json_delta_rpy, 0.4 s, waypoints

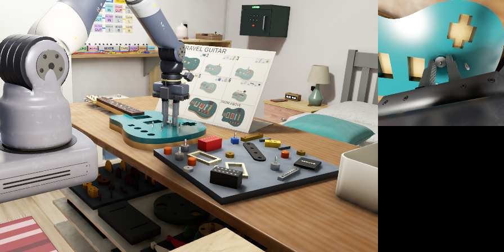R 527 135 53, 0 0 -100, 41 -91 0, 24. Base. Camera -177 -810 354, 62 74 -26, 78 -63 4

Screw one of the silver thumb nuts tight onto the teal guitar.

{"arm": {"position": {"x": 0.2, "y": -0.5, "z": -0.3}, "rotation": {"roll": 0.3, "pitch": 0.1, "yaw": -16.9}, "grip": 0.14}, "base": {"forward": 0.0, "left": 0.1, "turn_left": 0.0}}
